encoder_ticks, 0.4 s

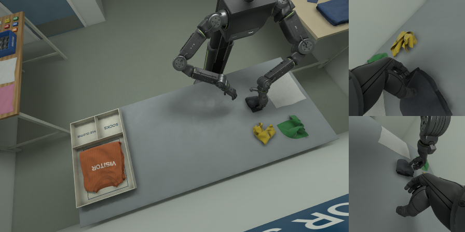R joints 41 59 -73 119 54 -42 4, 405 -142 101, 0 0 -100, 54 84 0, 46, tips 13 11 104, 18 69 106, 3 68 105, -10 69 102, -23 71 92. L joints 67 23 -104 89 35 -65 92, 519 46 55, -12 -2 -99, -99 -9 12, 37, tips 13 -15 105, 18 -64 106, 3 -64 106, -11 -65 102, -23 -67 91. Torso joints 820. Base. Camera 857 -624 1187, -36 3 -93, 27 96 -7
2517,2724,1213,3403,2662,1571,2088,46,13,11,104,18,69,106,3,68,105,-10,69,102,-23,71,92,2814,2304,868,3062,2450,1303,3089,37,13,-15,105,18,-64,106,3,-64,106,-11,-65,102,-23,-67,91,820,0,0,2048

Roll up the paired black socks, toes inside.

2517,2724,1213,3403,2662,1571,2088,46,13,10,104,18,69,106,3,69,105,-10,69,102,-23,71,92,2818,2334,855,3172,2314,1237,3172,54,13,-6,105,18,-72,106,3,-72,105,-11,-73,102,-23,-73,92,820,0,0,2048
